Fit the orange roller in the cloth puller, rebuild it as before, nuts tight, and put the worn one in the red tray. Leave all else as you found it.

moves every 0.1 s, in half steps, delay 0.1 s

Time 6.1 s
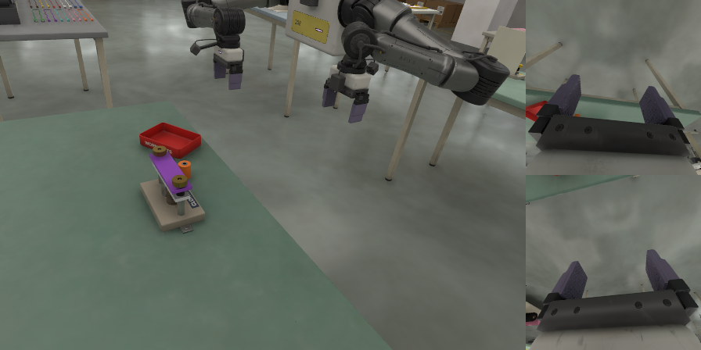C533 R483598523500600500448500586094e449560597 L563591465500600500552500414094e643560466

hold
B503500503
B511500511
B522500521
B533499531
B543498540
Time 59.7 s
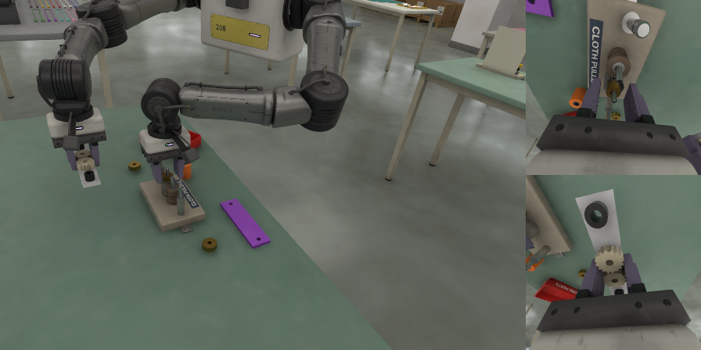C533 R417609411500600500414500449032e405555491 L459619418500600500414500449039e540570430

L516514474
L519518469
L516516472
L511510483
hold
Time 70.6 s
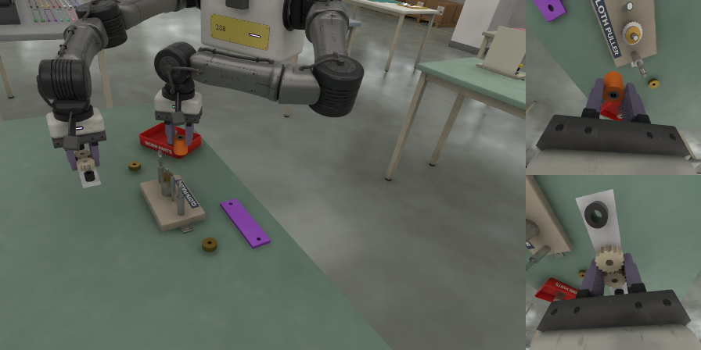C533 R417609411500600500414500449032e405555491 L463603432500600501400500494031e545559426

L501490443498468500500
L499496443498466500500
L499500443500466500500
L500504447500468500500
L500506451500470500500e496494499
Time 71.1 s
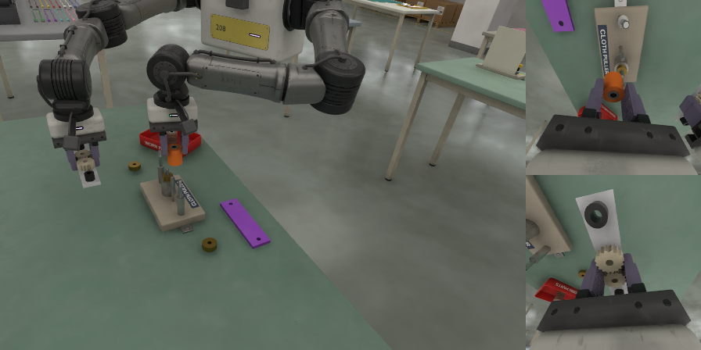C533 R417609411500600500414500449032e405555491 L463602416500600501407500463031e545558426

L500504464500472500500
L499502480498478500500
L499502492
hold
L498500500500500500500
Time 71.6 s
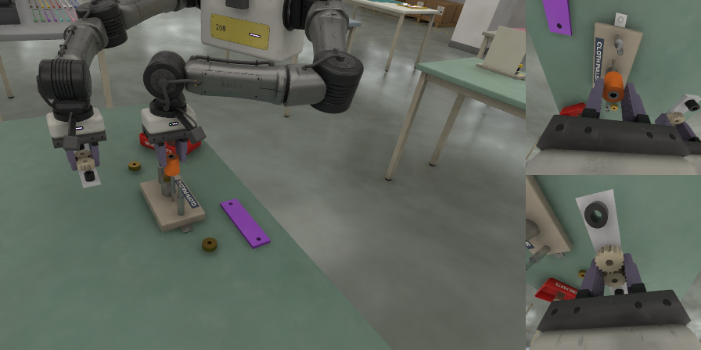C533 R417609411500600500414500449032e405555491 L463603411500600500414500449031e544557426

hold
L500498500
hold
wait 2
L500504500
L500510500
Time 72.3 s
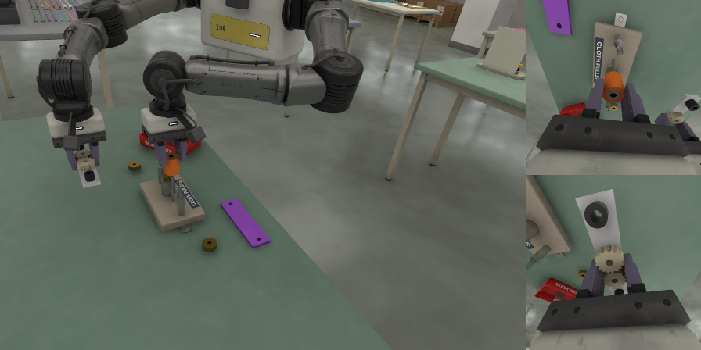C533 R417609411500600500414500449032e405555491 L463603411500600500414500449031e544557426

L500516500
L500518500
L500514500
L500508500
hold
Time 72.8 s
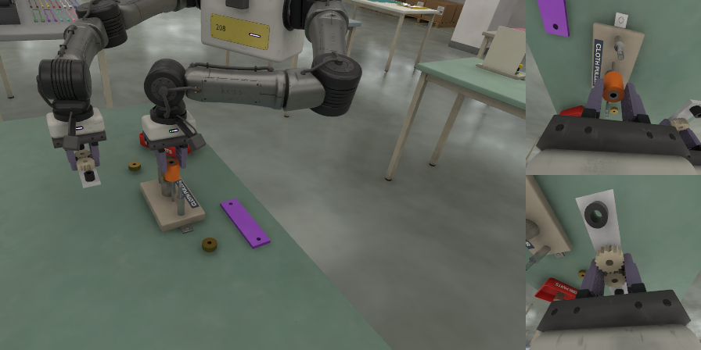C533 R417609411500600500414500449032e405555491 L463607411500600500414500449030e544559426

hold
hold
L500508500
L500520500
L500538500
L498552500
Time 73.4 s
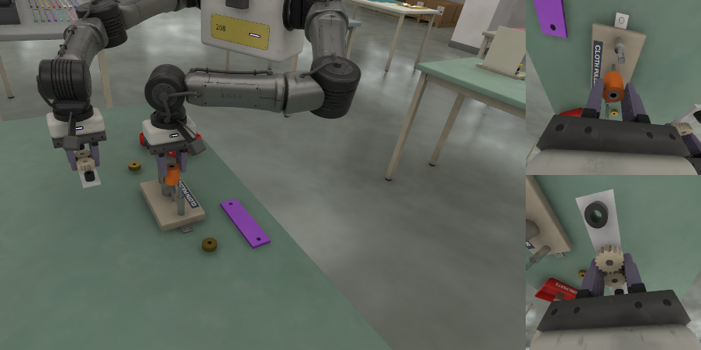C533 R417609411500600500414500449032e405555491 L463611411500600500414500449030e543562427

L500554500
L500546500
L500532500
L500520500
L500508500
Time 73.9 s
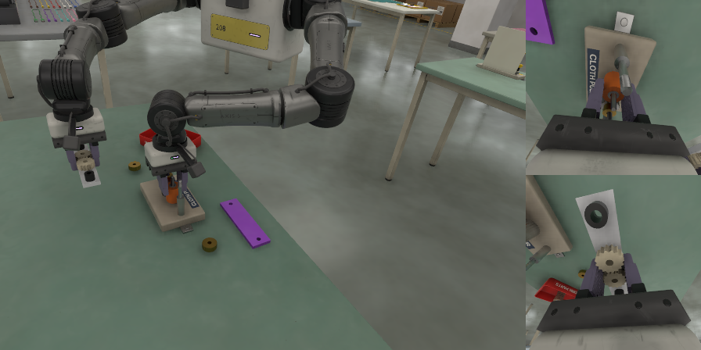C533 R417609411500600500414500449032e405555491 L463622411500600500414500449030e542567429

hold
hold
L500500500500500500510
L500500500500500500509
hold
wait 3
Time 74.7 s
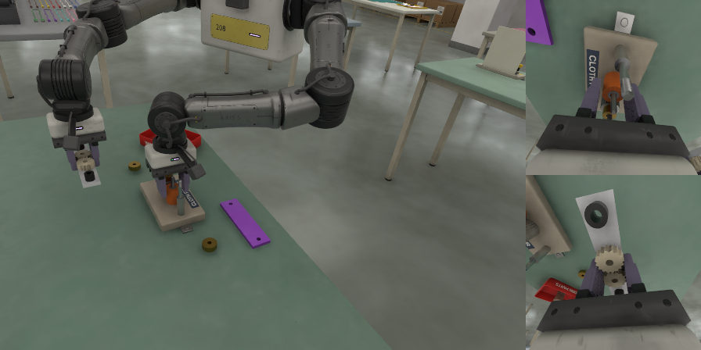C533 R417609411500600500414500449032e405555491 L463623411500600500414500449039e543567429

L497498504
L495494509
L487488518
L482482527
L481482529
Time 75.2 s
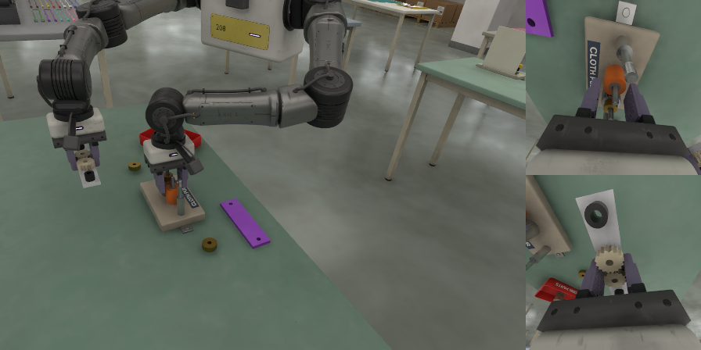C533 R417609411500600500414500449032e405555491 L461620415500600500414500449039e541567429

L486486522
L494492511
hold
L500500500
L500500500500500500461
hold
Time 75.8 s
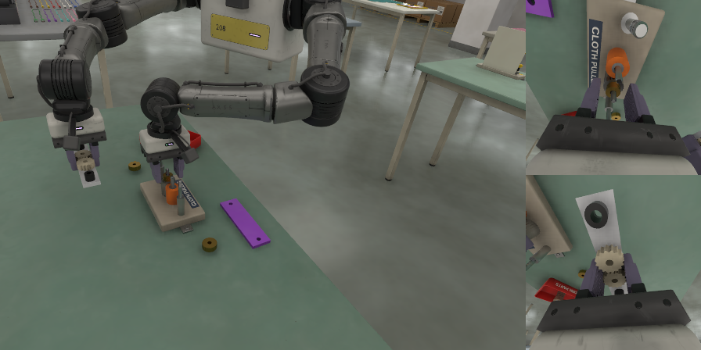C533 R417609411500600500414500449032e405555491 L459618418500600500414500449039e540566429

hold
hold
hold
hold
hold
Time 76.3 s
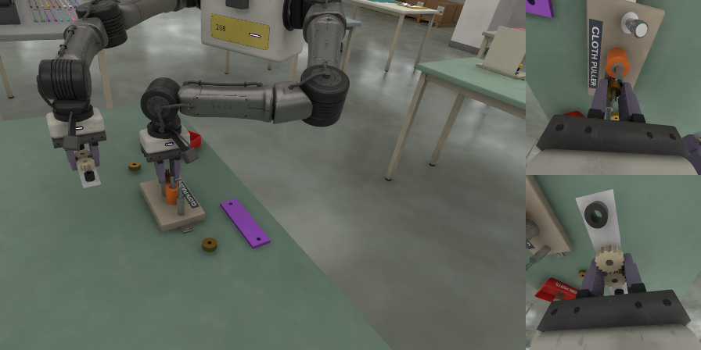C533 R417609411500600500414500449032e405555491 L459618418500600500414500449021e540566429

hold
L500488500
L500474500
L500464500e505476493
L500464498
L503472494
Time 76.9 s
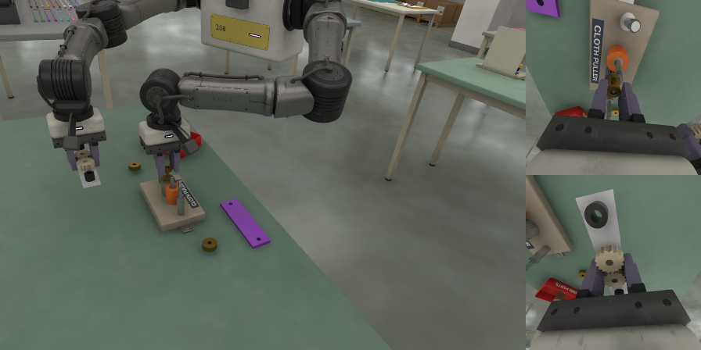C533 R417609411500600500414500449032e405555491 L459611418500600500414500449021e540562427

L506486489
L514496476
L519500467
L516502472
L511508481
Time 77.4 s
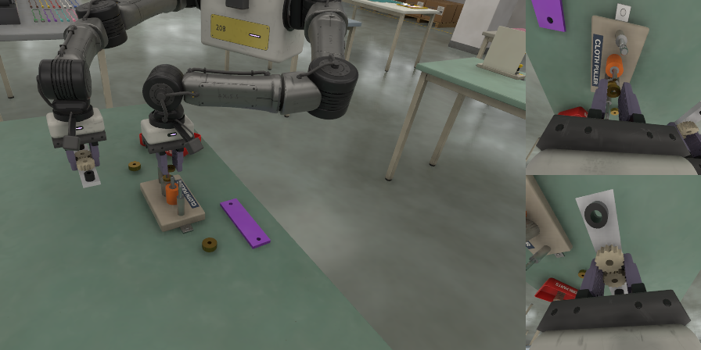C533 R417609410500600500414500449032e405555491 L463610412500600500414500449021e543561427

L503522492
L500532498
L500536502
L500534500
L500526500
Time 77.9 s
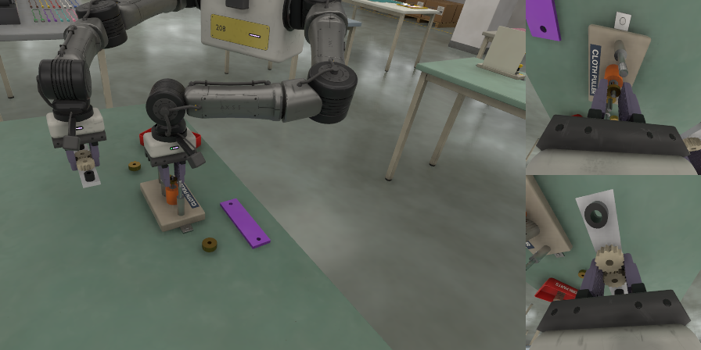C533 R417609411500600500414500449032e405555491 L463618411500600500414500449021e543565428

L500514500
L500506500
hold
hold
L500502500500500500512
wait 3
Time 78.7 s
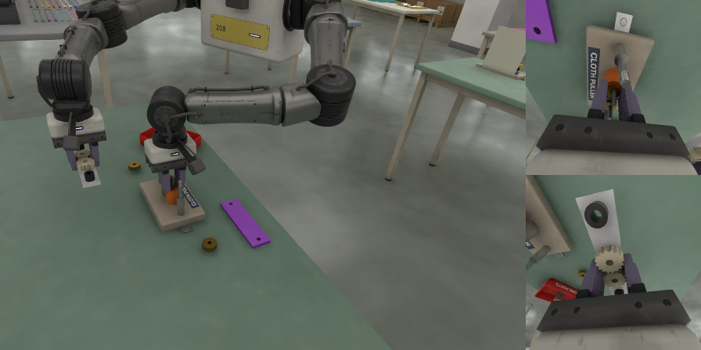C533 R417609411500600500414500449032e405555491 L463620411500600500414500449021e543566428

hold
hold
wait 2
L500492500
L500482500
L500468498
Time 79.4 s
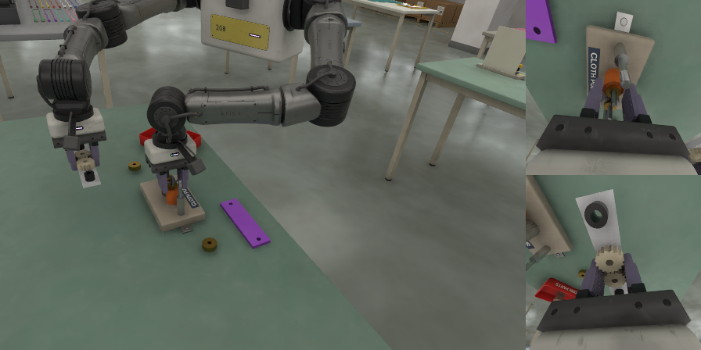C533 R417609411500600500414500449032e405555491 L463619411500600500414500449033e543565428

L500452498
R504498501 L504442499500500500526
R510494500 L513442496
R522492501 L528452492
R540490504 L546468489e545476495
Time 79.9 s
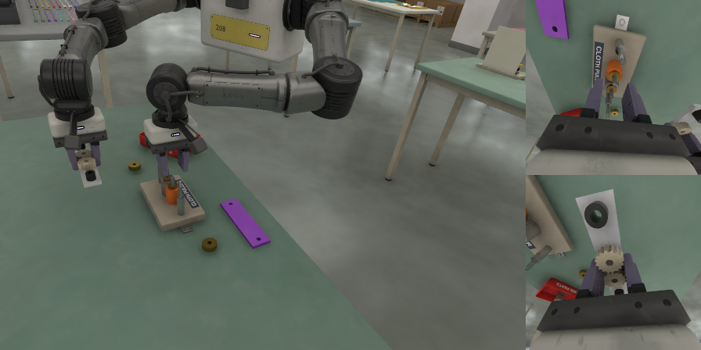C533 R419608411500600500414500449032e405555491 L465605410500600500414500449033e547559426

R556490507e504492499 L563488488
R571492509e511492494 L569504485
R581492511 L570518483
R589492512 L572526483
R590492510500498498500 L571534485
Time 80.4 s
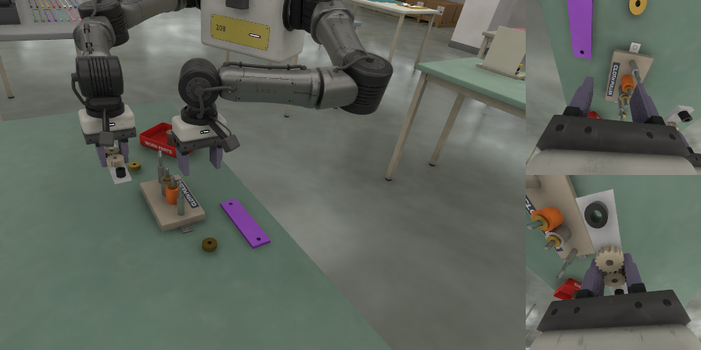C533 R437606413500600500414500449032e409554489 L483605406500600500414500449059e564557427

R588494510 L572544483
R575494510500500500500 L567554484
R560496507 L563566486
R542498505 L552570488
R528498504 L536568491
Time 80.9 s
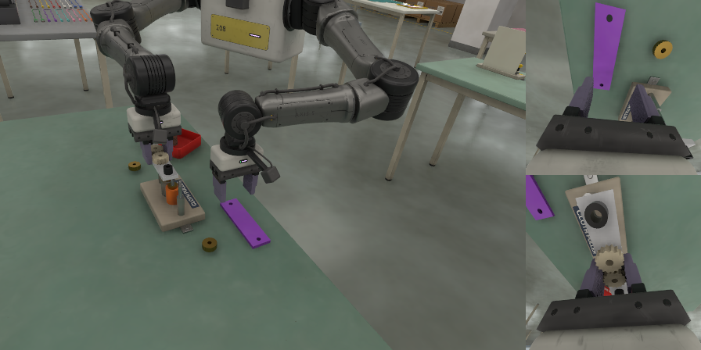C533 R457605415500600500414500449032e417555486 L501620402500600500414500449059e577562432

R514498502 L517552495
L504524499
L500504500
hold
hold
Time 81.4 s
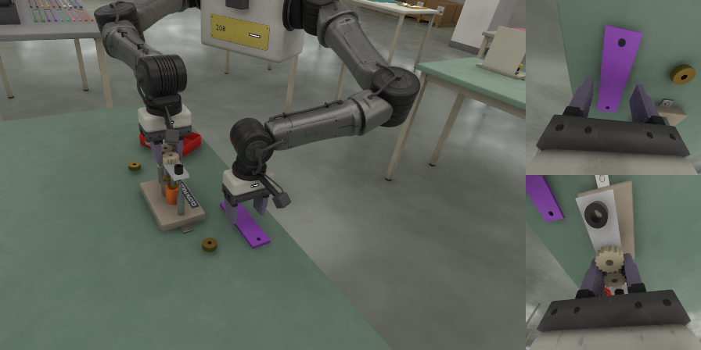C533 R460604416500600500414500449032e418555486 L505628401500600500414500449059e578565433

hold
R500508500 L500508500
R500516500 L500518500500498502500
R502518500 L500528500
R500514500e502500498 L500530500500500500500
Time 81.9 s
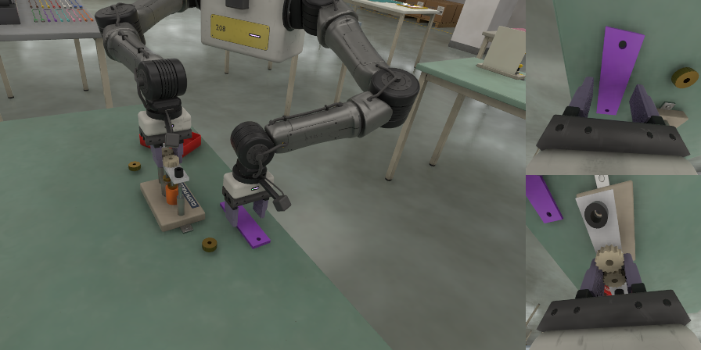C533 R460607416500600500414500449032e419557486 L505632401499600500414499448059e578567434

L498524500
L498514500
hold
hold
L500500500500500500460
R500500500 L500500500500500500460
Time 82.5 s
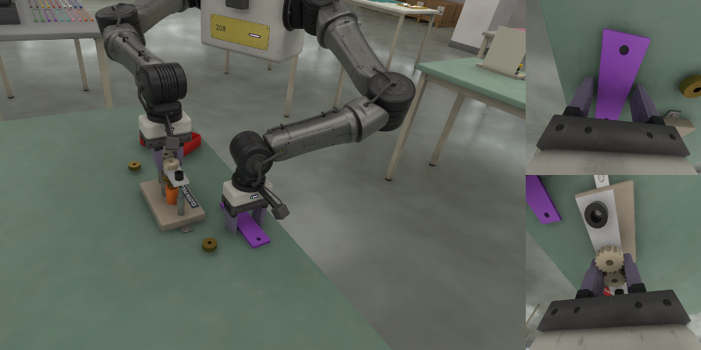C533 R460608416500600500414500449032e419556486 L505635401500600500414500449059e577568434

L500500500500500500460
L500500500500500500460
L500500498500500500460
L500500498500500500490
L500500500500500500490
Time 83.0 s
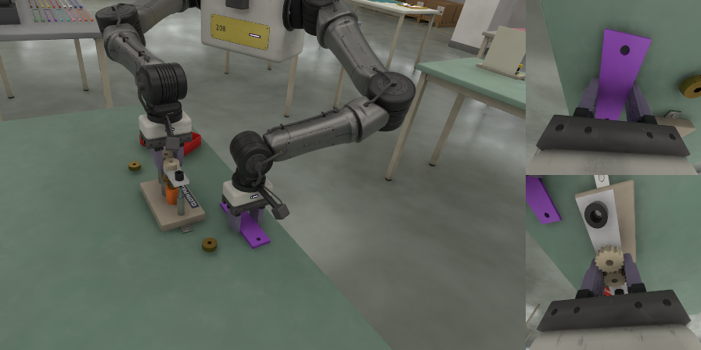C533 R460608416500600500414500449032e419556486 L505635401500600500414500449043e577568434

L500500500500500500490
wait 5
R500506500
R500514500
R500518500
R500514500
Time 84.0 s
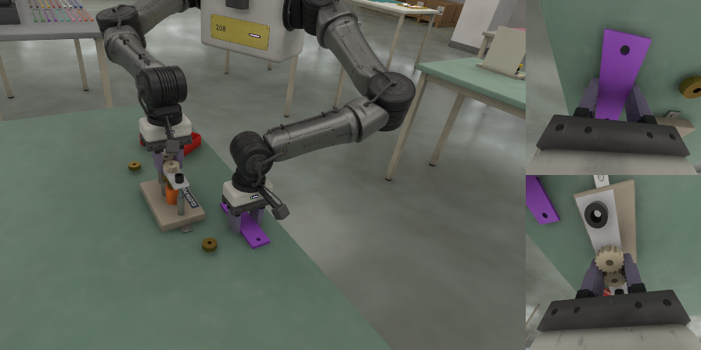C533 R460611416500600500414500449032e419558486 L505635401500600500414500449043e577568434

R500508500
hold
hold
hold
R500504500
R500512500
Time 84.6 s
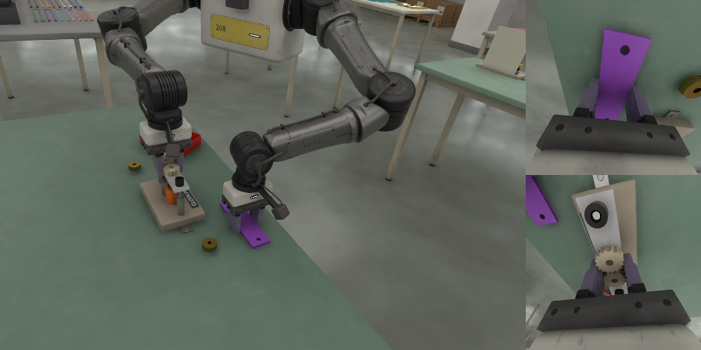C533 R460612416500600500414500449032e419558486 L505635401500600500414500449043e577568434

R500522500
R500526500
R500520498
R500512498
R500506500
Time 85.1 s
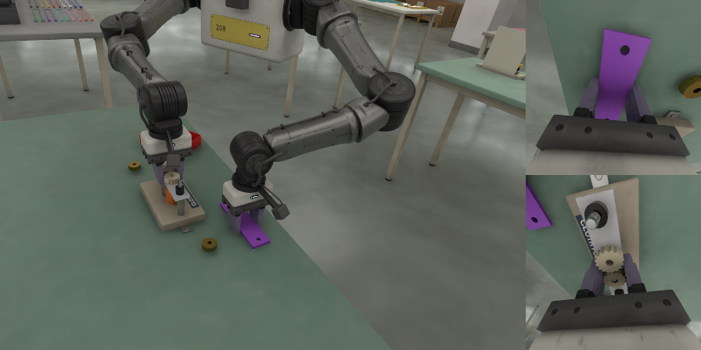C533 R460618416500600500414500449032e421561487 L505635401500600500414500449043e577568434

hold
hold
R500500500500500500510
R500500500500500500509
hold
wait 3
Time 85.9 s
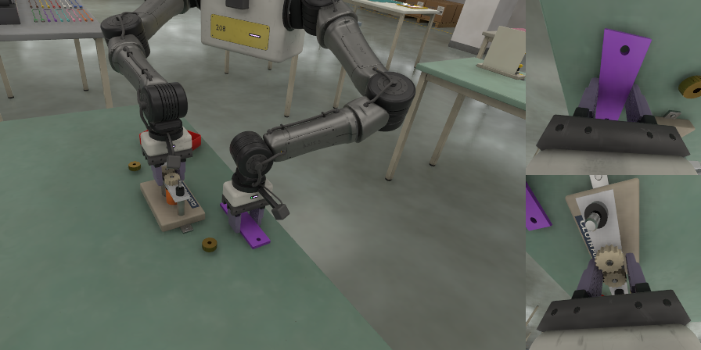C533 R460618416500600500414500449041e421561487 L505635401500600500414500449043e577568434

R500496500
R500486500
R500470500 L500498500
R500458500 L500494500
R495456503500494500503 L500486500
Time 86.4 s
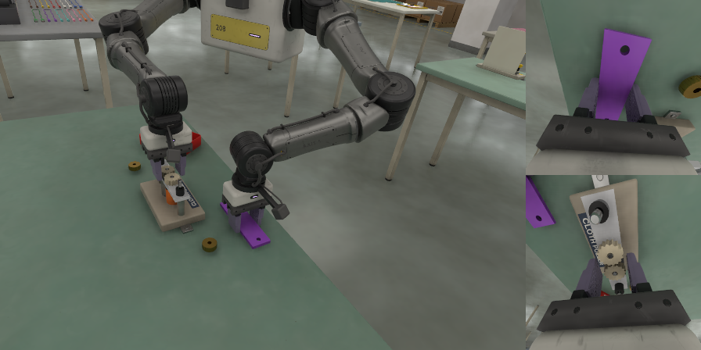C533 R460612416500600500414500449041e419559486 L505635401500600500414500449043e577568434

R490460511500486500500 L500478500
R479470521500478500500e460480508 L494456501
R466478535500470500500e440484519 L485424504e502466490
R454486547500466500500e427492529 L469408507e490460484
R449496553502466500500 L451412513
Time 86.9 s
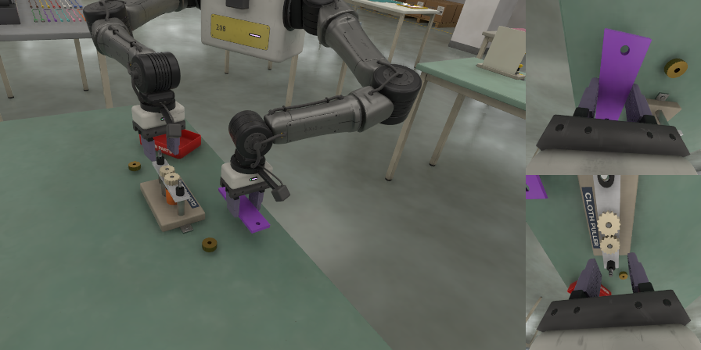C533 R453605423500600499428499431044e406554490 L502620402500600500414499449043e577561432

R447504554502466500500 L436428518
R449510555500466500500 L430446521
R449520557500466500500 L426460521
R449528555502466498500 L426472521
R449540553502466498500 L428482521
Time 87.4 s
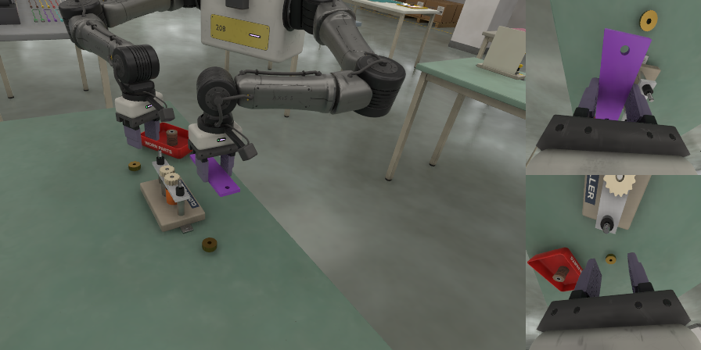C533 R439608439500600500454500411044e388557502 L483605407500600500414500449043e562558427

R452554549500466500500 L426486521
R461566542500468500500e466522539 L428492519
R475574529502474500500 L432498518
R488560514500482500500 L447504514
R497530506 L466508509
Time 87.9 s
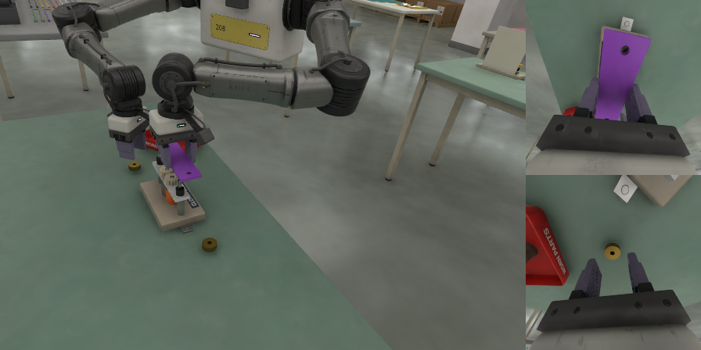C533 R430625448500600500480500402044e380564511 L464604412500600500414500449043e545559426

L481506505
hold
hold
hold
hold
hold
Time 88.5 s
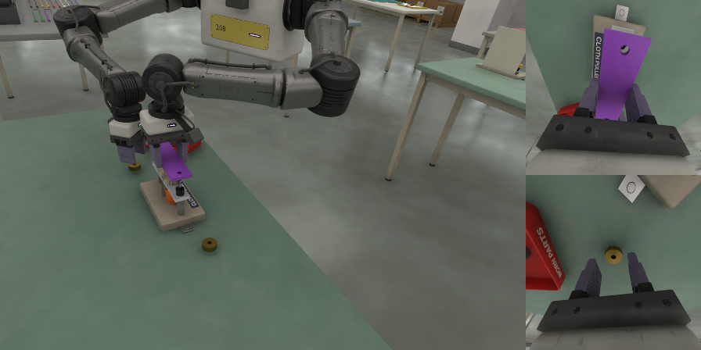C533 R430626448500600500480500402044e380564511 L462605413500600500414500449043e543559426

R500510498 L500508502
R500522498 L500516502
R500534500 L500518502
R500536502 L500516500e498500500
R500530500
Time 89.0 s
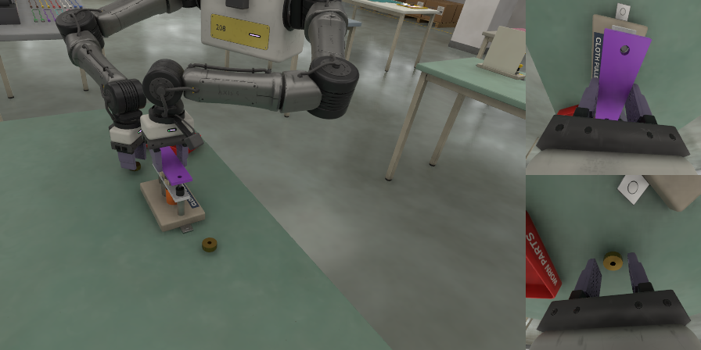C533 R430632448500600500480500402044e381568512 L462608414500600500414500449043e542561427

R500518500
L500500500
R500502500
R500500500500500500460
R500500500500500500460
R500500500500500500460
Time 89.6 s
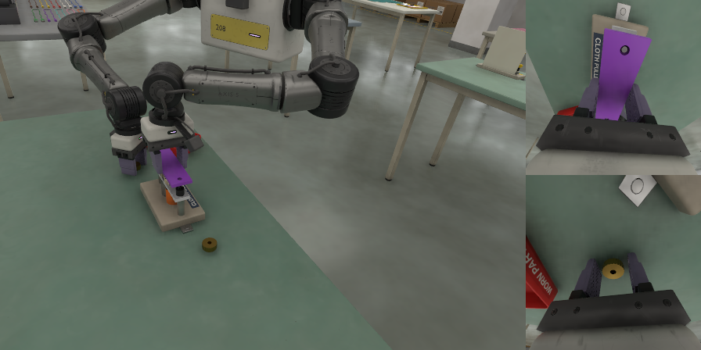C533 R430635448500600500480500402044e382569512 L462609413500600500414500449043e543560427

hold
R500500500500500500461
hold
hold
hold
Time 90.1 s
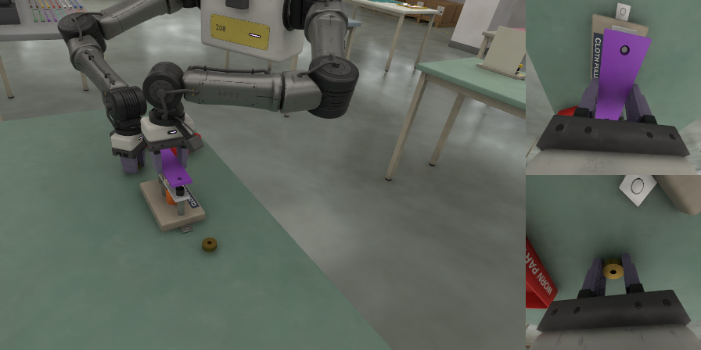C533 R430635448500600500480500402028e382569512 L462609414500600500414500449043e543560427

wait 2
L500508500
L500516500
L500516500
L500512500
L500508500
hold
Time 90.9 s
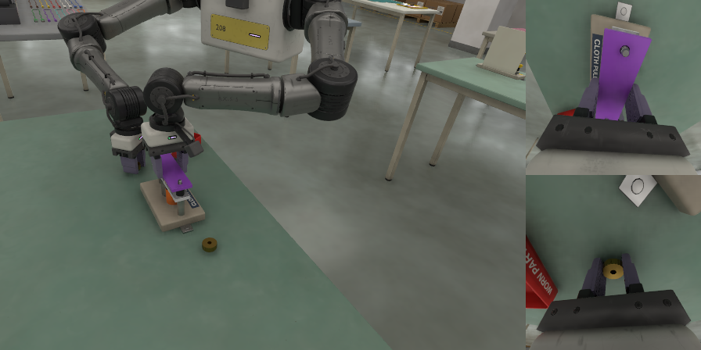C533 R430635448500600500480500402028e382569512 L462612414500600500414500449043e542562427

hold
hold
L500500500
L500502500500500500513
hold
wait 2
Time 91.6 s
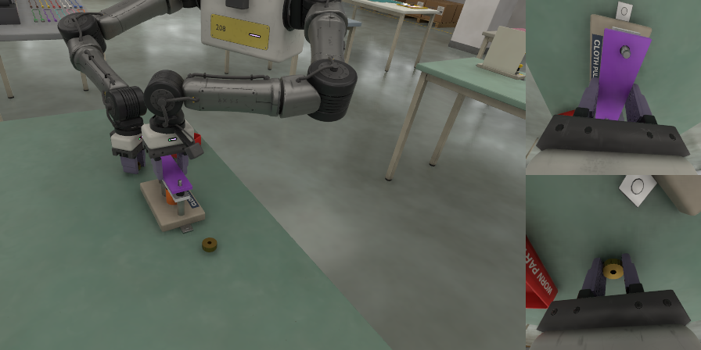C533 R430635448500600500480500402028e382569512 L462613414500600500414500449043e542562427

hold
hold
hold
R500494500 L500494500
R500488500 L500488500
R500482498 L500480498
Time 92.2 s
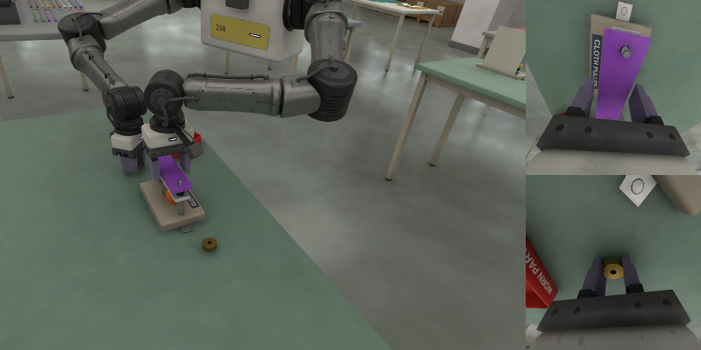C533 R430634448500600500480500402028e382569512 L462612414500600500414500449056e542562427

R500472498 L501474496500498500487
R505440495 L507472491500490500500
R512412488e497450483 L515476482500482500500
R526408476 L528484462500474500500
R537420467502498500500 L543490446500468500500
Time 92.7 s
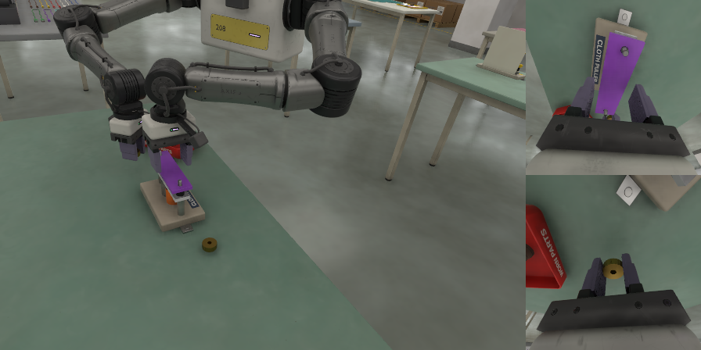C533 R432619446500600500480500402028e381559508 L464605411500600500420500441050e545559426

R546438463 L552498437500466500500
R549456459 L555510434500466500500
R547470459 L555522434500470500500
R547480461 L553532433500478500500
R544486462 L551548435500488500500e514508502
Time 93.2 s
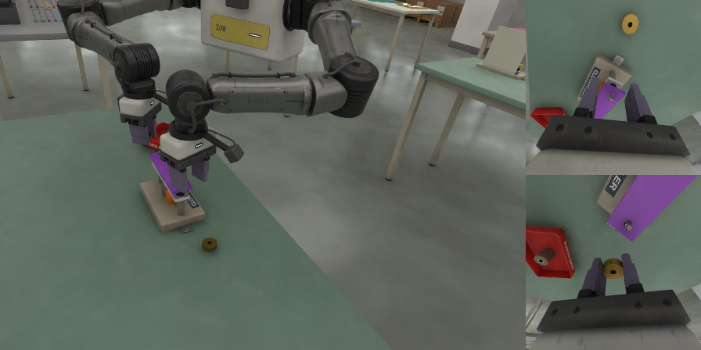C533 R444605436500600501481501402028e394554497 L478608393499600500441500419043e553560427

R540492466 L547562443
R528496474 L535574459
R519498485 L520578475
R507500493 L507552491
hold
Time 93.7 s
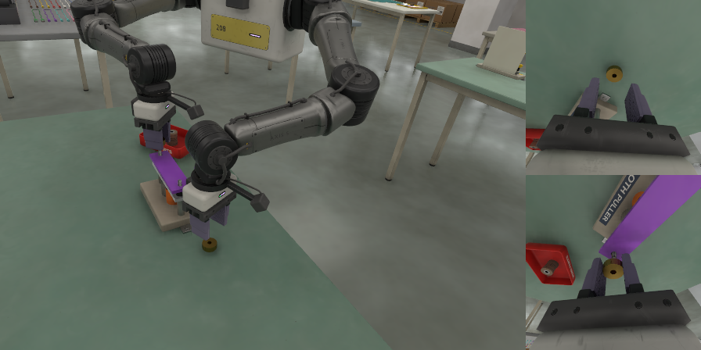C533 R452604429500600501481501402028e402554492 L488626381500600501444500417043e553566428

hold
hold
R500500502
L498500500
hold
